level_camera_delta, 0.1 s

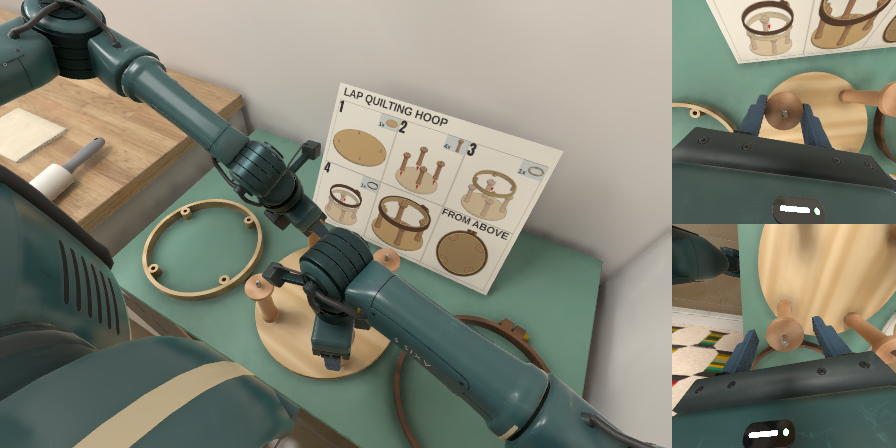R -4 527 190, 0 100 0, 15 0 99, 76. L -50 529 405, 29 92 26, 65 1 -76, 46. Base. Camera 658, -1 80 61, 100 1 0

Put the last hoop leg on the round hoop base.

R500500500500500500487 L500501500500500501517 B500500500
